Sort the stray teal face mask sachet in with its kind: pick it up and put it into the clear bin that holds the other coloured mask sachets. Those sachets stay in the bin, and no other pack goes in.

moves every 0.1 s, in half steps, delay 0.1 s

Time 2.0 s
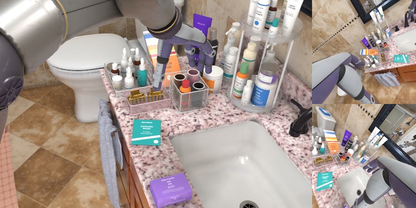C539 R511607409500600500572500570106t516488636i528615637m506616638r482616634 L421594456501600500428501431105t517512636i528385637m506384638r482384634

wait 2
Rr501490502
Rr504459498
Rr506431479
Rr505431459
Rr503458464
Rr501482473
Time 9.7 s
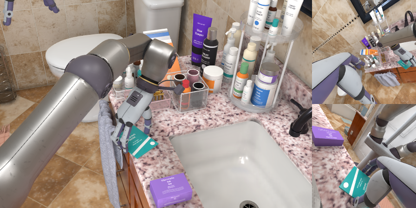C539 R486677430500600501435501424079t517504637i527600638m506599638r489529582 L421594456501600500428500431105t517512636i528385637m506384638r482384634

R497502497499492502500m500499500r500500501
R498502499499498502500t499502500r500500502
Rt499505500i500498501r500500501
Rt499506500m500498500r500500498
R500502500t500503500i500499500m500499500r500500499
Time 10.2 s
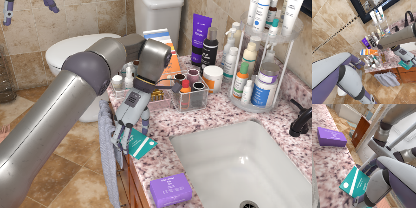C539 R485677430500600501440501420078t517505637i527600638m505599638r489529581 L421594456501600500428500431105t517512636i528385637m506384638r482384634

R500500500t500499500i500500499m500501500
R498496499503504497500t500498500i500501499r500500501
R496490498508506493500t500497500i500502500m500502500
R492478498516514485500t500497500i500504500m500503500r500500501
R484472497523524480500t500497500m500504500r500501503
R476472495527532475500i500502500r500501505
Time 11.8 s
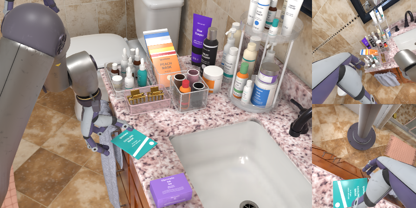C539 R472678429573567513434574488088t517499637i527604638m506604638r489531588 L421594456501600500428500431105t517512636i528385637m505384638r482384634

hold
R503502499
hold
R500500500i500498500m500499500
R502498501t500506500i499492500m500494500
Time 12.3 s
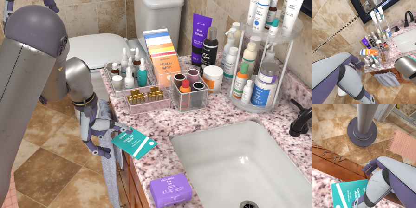C539 R472681430577563511438578491088t517499637i527604638m505604638r489531588 L421594456501600500428500431105t517512636i528385637m506384638r482384634

Rt500511500i499487500m500488500
R506500501t500511500i499487500m500488500
R508498502t500511500i499487500m500488500
R508498502t500510500i499488500m500488500
R509498500t500510500i499488500m500488500
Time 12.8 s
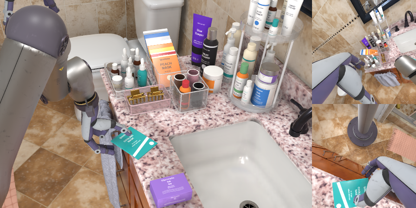C539 R473680430577563511438578491062t517511637i526589638m505590638r489531588 L421594456501600500428500431105t517512636i528385637m505384638r482384634

R511500501t500510500i499489500m500488500
R511498501t500510500i499489500m500488500
R510498502t500510500i500496500m500495500
R508498502t500511500i500495500m500495500
R509500500t500503499m500497499r500500499
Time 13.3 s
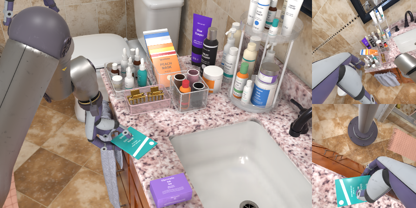C539 R476680430577563511438578491030t517526637i524572638m506573638r489531588 L421594456501600500428501431105t517512636i528385637m506384638r482384634

R509500500t501512496i499491498m500490497r500499496
R506500501t499503500i500499500m500498500r500500501
R504500502t500508498i500497499m500497499r500500499
R504500502t499495502i500503501m500503502r500501502
Rt500499500i500499500m500500501
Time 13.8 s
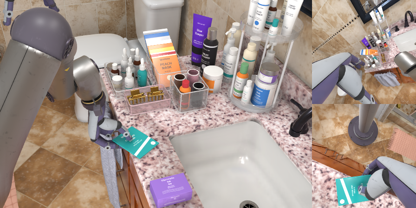C539 R478680430577563511438578491013t517537635i524567637m505567637r489530587 L421594456501600500428500431105t517512636i528385637m506384638r482384634

R503498499t500496501i500502501m500502501r500500501
R501494498
R500488500t500499501m500501500
R499484502
R500476500
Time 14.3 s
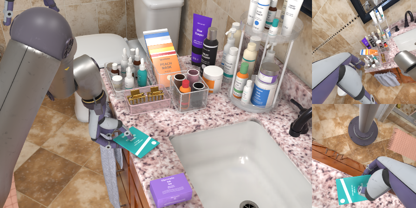C539 R478679430577563511438578491019t517533636i524569638m505569638r489531588 L421594456501600500428500431105t517512636i528385637m506384638r482384634

R500468500
R504466502
R506466501
R508470502
R508474502
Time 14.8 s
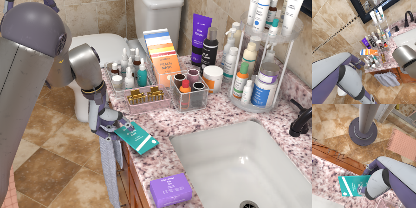C539 R479670430577563511438578491019t517533637i524569638m505569638r489531588 L421594456501600500428500431105t517512636i528385637m505384638r482384634

R506482501
R504488500
hold
hold
Rt500501500i500499500m500499500
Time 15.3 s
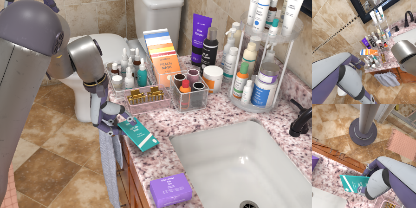C539 R480666431577563511438578491019t517533637i524569638m505569638r489531588 L421594456501600500428500431105t517512636i528385637m505384638r482384634

Rt500506500i499494500m500495500
hold
Rt500506500i499494500m500495500
Rt500505500i499494500m500495500
Rt500505500i499494500m500495500
Rt500505500i499494500m500495500
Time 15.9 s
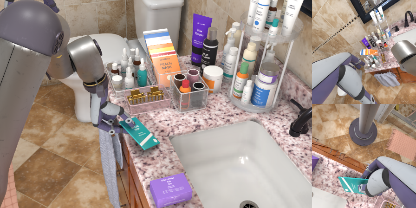C539 R480666431577563511438578491006t517540637i523562638m506563638r489531588 L421594456501600500428500431105t517512636i528385637m505384638r482384634

Rt500501500i500498500m500494500
Rt500505498i500497498m500498499r500500499
Rt501510496i500495497m500497497r500499495
Rt501514495i499493497m500497497
R502494501r500499495
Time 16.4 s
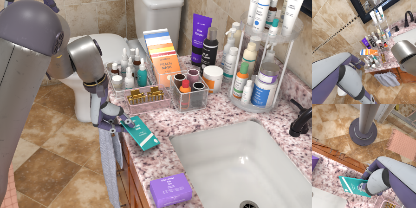C539 R480666431577563511438578491000t517542637i523559638m506559638r489530587 L421594456501600500428500431105t517512636i528385637m506384638r482384634

R504488500i499492497r500499495
R504484500r500499495
R506484501r500499495
R504488502r500499495
Rr500499495
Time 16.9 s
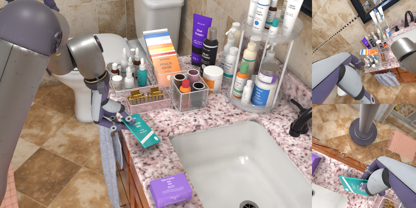C539 R481663431577563511438578491000t517543637i523559638m506559637r489529578 L421594456501600500428500431105t517512636i528385637m505384638r482384634

Rr500500495
Rr500500495
R500500500
R502490505504504500500
R505474513512508499500
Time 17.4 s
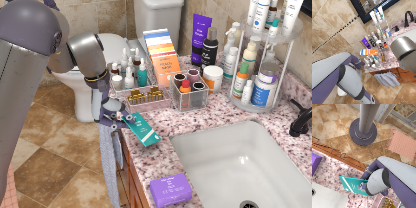C539 R482662431577563511438578492000t517543637i523559638m506559637r489528571 L421594456501600500428500431105t517512636i528385637m505384638r482384634

R510452531521516497500
R518430552532524497500
R524418573540530499500
R529418586543532502500
R532424598547532504500
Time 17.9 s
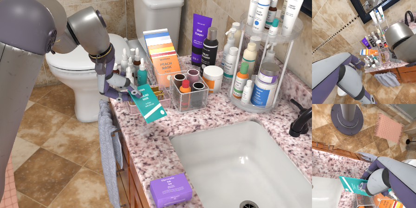C539 R486645445580559511441576526000t517543637i523559638m506559637r489528571 L421594456501600500428501431105t517512636i528385637m506384638r482384634

R536432604546530506500
R539444608545530507500
R541452613547528508500
R542466616548526511500
R542478620551526514500
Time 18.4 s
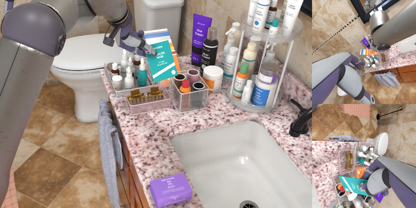C539 R496629474579560513450550570000t517543637i523559638m505559637r489528571 L421594456501600500428501431105t517512636i528385637m506384638r482384634

R542500616553524518500
R540520604555522519500
R532530579547516517500
R520532549534510513500
R508526526520504509500
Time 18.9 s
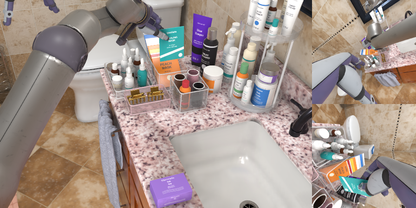C539 R506631501572565525463505593000t517543637i523559638m505559637r489528571 L421594456501600500428501431105t517512636i528385637m506384638r482384634

hold
hold
R502502501
hold
R500504500
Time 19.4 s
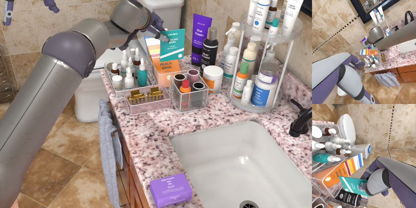C539 R506634503570566528464499593000t517543637i523559638m506559637r489528571 L421594456501600500428501431105t517512636i528385637m506384638r482384634

R499508497
R500514496498498499500
R502522495
R502530495496500500500
R502540495494500499500
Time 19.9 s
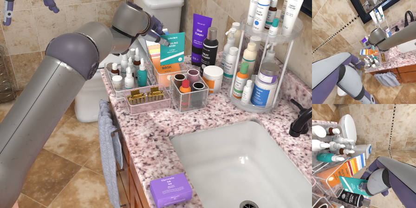C539 R506638502570566528464500593000t517543637i523559638m506559637r489528571 L421594456501600500428500431105t517512636i528385637m505384638r482384634

R502544496494500499500
R504548495493500501500
R499546497491500500500
R501546498491500500500
R501538498
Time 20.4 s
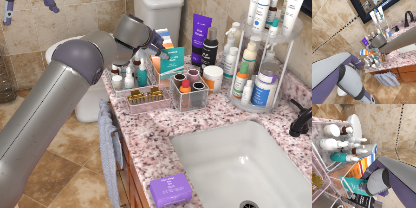C539 R507652501570568522464507593000t517543637i523559638m505559637r489528571 L421594456501600500428501431105t517512636i528385637m506384638r482384634

R503534499496500500500
R503524499
R500514500
R501508498498500499500
hold
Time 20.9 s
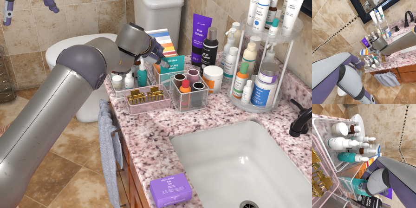C539 R507657500570568521464509593000t517543637i523559638m506559637r489528571 L421594456501600500428500431105t517512636i528385637m506384638r482384634

hold
Rt500511496
R499500502t500505498i500497499m500498499
R500500504t500499500i500501500m500501500
R500498509498502504500
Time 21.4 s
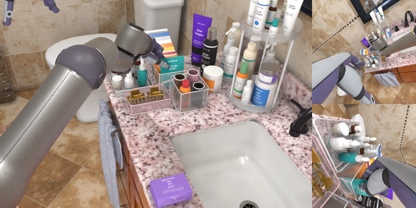C539 R507658501570568520464510593000t517542637i523559638m506559638r489528571 L421594456501600500428500431105t517512636i528385637m506384638r482384634

R499494511498502508500t500499500i500502500m500502500
R501492516497502507500t500498500i500502500m500502500
R495494520496500509500t500497500i500503500m500503500
R485492519495500511500t500491500i501510500m500508500r500500507
R481482513495500511500t500487500i501513500m500513500r500501512
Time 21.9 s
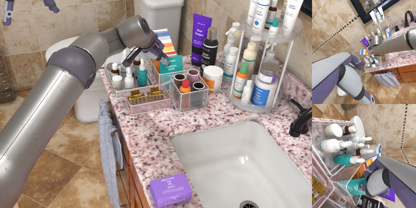C539 R507656505565574518464509593007t516539637i523562638m506563638r489528571 L421594456501600500428500431105t517512636i528385637m506384638r482384634

R477470498497498507500i501512500r500501512
R478456486r500502510
R477442474t500498500r500502506
R472434470r500502504
R473432468r500501502
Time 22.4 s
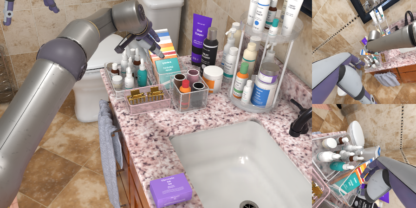C539 R499643501562576518462509592032t516527637i525576638m505576638r489530587 L421594456501600500427500431105t517512636i528385637m505384638r482384634

R476442471
R483458479r500500501
R491476487
R494488493
hold
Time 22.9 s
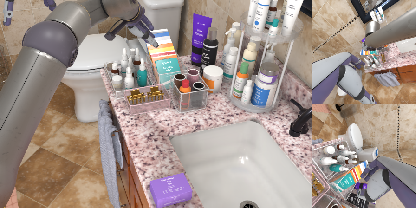C539 R495633496562576517462509592032t516527637i525576638m506576638r489531588 L421594456501600500428500431105t517512636i528385637m505384638r482384634

hold
hold
hold
hold
hold
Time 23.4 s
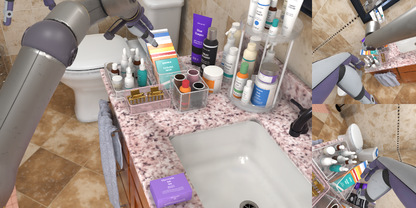C539 R495633496562577517463510592032t516527637i525576638m505576638r489531588 L421594456501600500428500431105t517512636i528385637m505384638r482384634

hold
hold
hold
hold
hold
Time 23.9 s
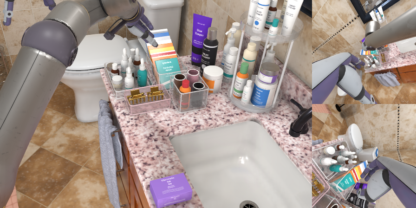C539 R495633496562577517463510592032t516527637i525576638m505576638r489531588 L421594456501600500428500431105t517512636i528385637m505384638r482384634

done
